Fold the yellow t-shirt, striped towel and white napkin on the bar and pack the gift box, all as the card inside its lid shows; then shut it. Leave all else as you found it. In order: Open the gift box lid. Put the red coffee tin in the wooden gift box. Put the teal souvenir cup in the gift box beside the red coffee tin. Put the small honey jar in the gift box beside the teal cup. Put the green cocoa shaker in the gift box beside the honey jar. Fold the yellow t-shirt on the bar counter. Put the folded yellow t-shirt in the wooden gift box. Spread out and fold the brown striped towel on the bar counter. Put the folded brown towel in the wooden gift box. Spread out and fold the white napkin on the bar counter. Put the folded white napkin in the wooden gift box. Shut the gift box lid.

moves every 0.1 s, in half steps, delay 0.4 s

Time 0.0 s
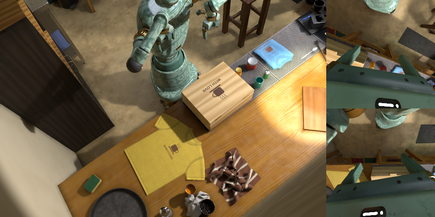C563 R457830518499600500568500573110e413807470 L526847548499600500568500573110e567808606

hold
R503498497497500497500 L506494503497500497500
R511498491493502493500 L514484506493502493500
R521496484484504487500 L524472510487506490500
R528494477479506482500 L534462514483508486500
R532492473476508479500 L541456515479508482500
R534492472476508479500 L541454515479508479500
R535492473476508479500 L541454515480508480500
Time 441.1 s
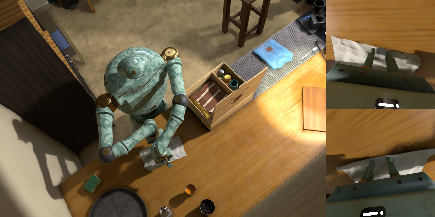C563 R432907383506598482593500536034e374833349 L444908356502600496407500464032e474839422

R500514497 L500512500
L500510500
R500508500 L500508500
R500506500
hold
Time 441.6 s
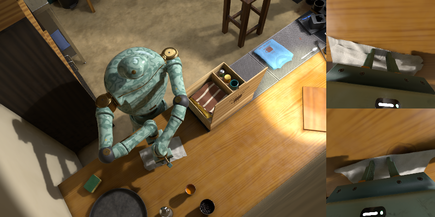C563 R432910383507598483594500535034e374835348 L443910356502600494406500465031e474840423

L500506500
hold
R500504500
L500504500
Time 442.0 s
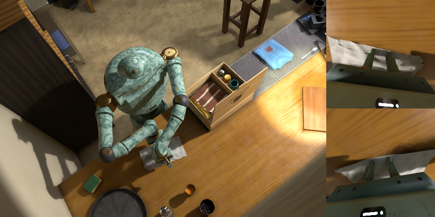C563 R432910383506598482594500535034e374835349 L443910356502600494406500465032e474840423

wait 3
R499504499499500501500 L500506500
hold
R499506499
hold
hold
R499504499
hold
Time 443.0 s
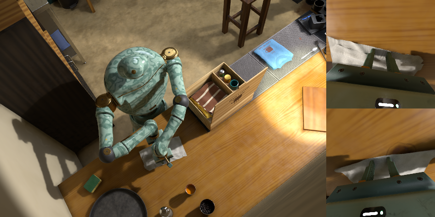C563 R432910383506598482594501535034e375834349 L443910356502600494406500465032e474840423

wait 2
R499506499500500500495 L500504500500500500496
hold
L500506500
L500506500500500500497
R500504500
hold
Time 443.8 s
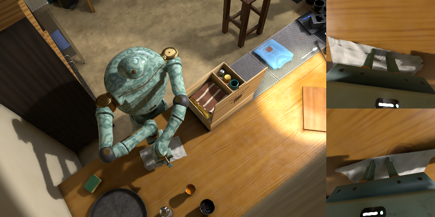C563 R432910382506598482594501535030e374834349 L443910356502600494406500465029e474840423

R499506499500500500495 L500506500500500500497
hold
R499506501501500501497
hold
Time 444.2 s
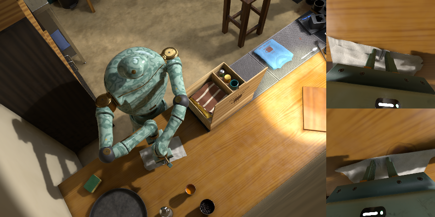C563 R432910382506598482594501535029e374834349 L443910356502600494406500465025e474840423

R500504500499500501497 L500506500500500500496
hold
R497506500500500500497 L500506500500500500497
R497506500500500500490
